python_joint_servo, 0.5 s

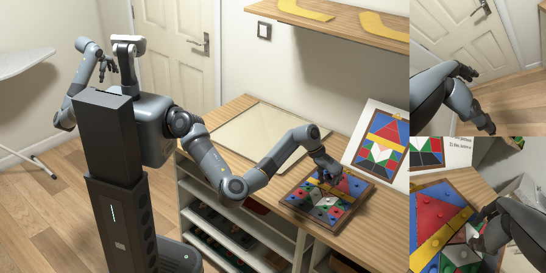R joints -41 51 46 113 32 -93 75, 222 -718 91, 0 3 -100, -11 -99 -3, 14, tips 17 25 123, 25 67 125, 6 44 74, -13 40 66. L joints 8 49 31 131 58 -108 16, 451 426 228, 0 0 -100, -100 0 0, 96, tips 17 13 122, 29 -106 123, 6 -107 125, -18 -107 121. Torso joints 575. Base. Camera -999 -796 1105, 74 36 -57, 42 -91 -3
right.servo_j([-0.718, 0.899, 0.797, 1.973, 0.558, -1.630, 1.312])
right.gripper.move(0.014)
right.move_thumb(0.017, 0.025, 0.123)
right.move_index(0.025, 0.067, 0.125)
right.move_middle(0.006, 0.044, 0.074)
right.move_ring(-0.013, 0.040, 0.066)
left.servo_j([0.133, 0.853, 0.541, 2.284, 1.008, -1.889, 0.277])
left.gripper.move(0.096)
left.move_thumb(0.017, 0.013, 0.122)
left.move_index(0.029, -0.106, 0.123)
left.move_middle(0.006, -0.107, 0.125)
left.move_ring(-0.018, -0.107, 0.121)
torso.move(0.575)
base.move(0.000, 0.000, 0.000)

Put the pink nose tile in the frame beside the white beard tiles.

right.servo_j([-0.805, 0.848, 1.098, 2.133, 0.671, -1.809, 1.182])
right.move_index(0.026, 0.067, 0.125)
right.move_ring(-0.013, 0.040, 0.067)
